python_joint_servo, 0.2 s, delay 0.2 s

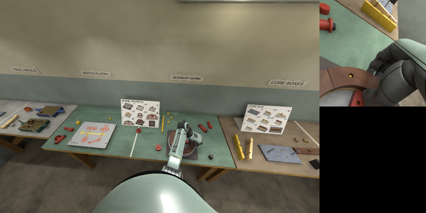R joints 29 18 76 -37 -88 82, 500 -370 73, 2 -1 -100, -36 -93 0, 30, tips 19 32 148, 31 80 150, 8 81 149, -14 52 68. Torso joints 823. Base. Head -9 45. Camera 108 -11 956, 70 -11 -71, -15 -99 0
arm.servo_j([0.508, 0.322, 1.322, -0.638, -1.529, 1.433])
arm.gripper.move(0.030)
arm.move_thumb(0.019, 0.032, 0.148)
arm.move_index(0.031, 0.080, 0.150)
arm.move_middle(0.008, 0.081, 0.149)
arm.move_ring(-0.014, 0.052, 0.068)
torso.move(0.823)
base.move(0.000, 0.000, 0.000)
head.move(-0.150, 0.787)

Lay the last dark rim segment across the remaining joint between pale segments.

arm.servo_j([0.506, 0.320, 1.340, -0.644, -1.545, 1.422])
arm.gripper.move(0.032)
arm.move_thumb(0.019, 0.030, 0.148)
arm.move_index(0.031, 0.082, 0.150)
arm.move_middle(0.008, 0.082, 0.150)
arm.move_ring(-0.014, 0.051, 0.068)
